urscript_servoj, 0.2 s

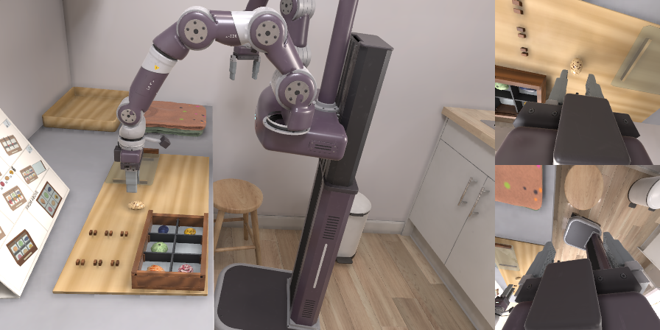R joints 47 5 13 133 0 29 8, 237 -378 1075, 0 0 -100, -83 -56 0, 94. L joints 9 35 47 69 0 28 3, 469 256 892, 1 0 -100, 22 -98 0, 37. Torso joints 800. Base. Camera 118 1144 1488, 3 -88 -47, -99 -10 12
servoj([0.8259, 0.0948, 0.2277, 2.3213, 0.0058, 0.4975, 0.1441]) # right
rq_move(0) # right
servoj([0.1645, 0.6172, 0.8259, 1.2069, 0.0071, 0.4836, 0.0480]) # left
rq_move(154) # left
set_torso([0.800])
set_base([0.000, 0.000, 0.0000])

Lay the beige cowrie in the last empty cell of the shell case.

servoj([0.1671, 0.6810, 0.8445, 1.1803, 0.0060, 0.4289, 0.1160]) # left
rq_move(129) # left
set_base([0.000, 0.000, -0.0003])
